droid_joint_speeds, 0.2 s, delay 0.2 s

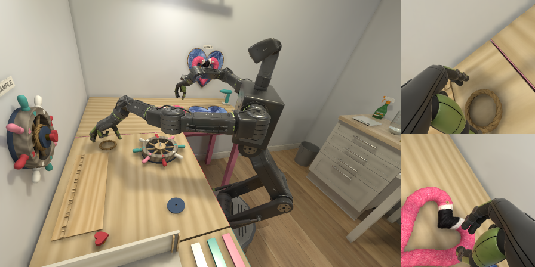R joints 89 67 -82 120 56 -91 81, 472 -321 148, 0 0 -100, 87 -50 0, 28, tips 15 26 124, 23 69 125, 7 69 125, -10 41 66, -21 39 60. L joints 85 14 -95 46 54 -67 72, 710 180 49, 1 1 -100, -87 -50 -2, 96, tips 15 11 123, 24 -105 124, 6 -105 125, -10 -40 66, -21 -39 59. Torso joints 374. Base. Camera 198 861 609, 6 -85 -52, -98 -16 15

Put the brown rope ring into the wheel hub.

[0.00, 0.00, 0.00, 0.00, 0.00, 0.00, 0.00, 0.71, 0.000, 0.000, 0.000, 0.000, 0.000, 0.000, 0.000, 0.000, 0.000, 0.000, 0.000, 0.000, 0.000, 0.000, 0.000, -0.08, -0.03, 0.00, -0.06, -0.05, 0.08, 0.02, 0.00, 0.000, 0.000, 0.000, 0.000, 0.000, 0.000, 0.000, 0.000, 0.000, 0.000, 0.000, 0.000, 0.000, 0.000, 0.000, 0.000, 0.000, 0.000, 0.00]
